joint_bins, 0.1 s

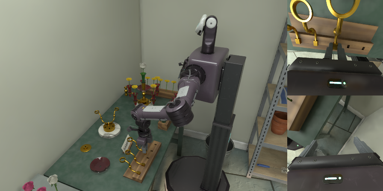R joints 16 10 51 89 42 -115 44, 378 -534 90, 27 27 -93, 71 -71 0, 110. L joints 85 105 -114 124 -66 -14 -66, 241 422 82, -3 0 -100, 15 -99 0, 13. Torso joints 751. Base. Camera -219 1188 984, 44 -74 -51, -87 -50 -3

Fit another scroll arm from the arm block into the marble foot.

128 128 128 128 128 128 128 255 131 115 134 122 122 133 148 17 128 128 128 128
